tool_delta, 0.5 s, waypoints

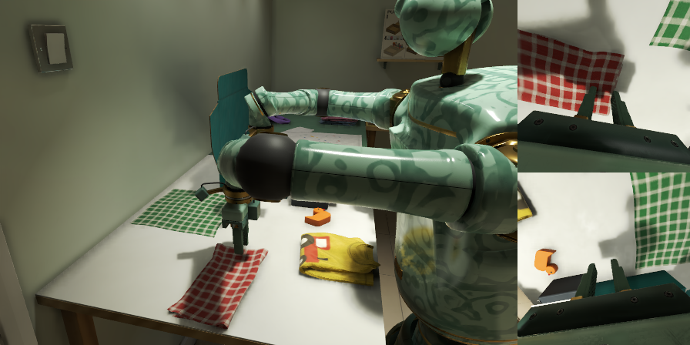R 5 376 911, 0 100 1, -97 0 25, 26. L -43 459 705, 2 100 1, 26 -1 97, 28. Base. Camera 1266, 0 37 93, 100 0 0

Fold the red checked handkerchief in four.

R500500500 L500498519 B500500500
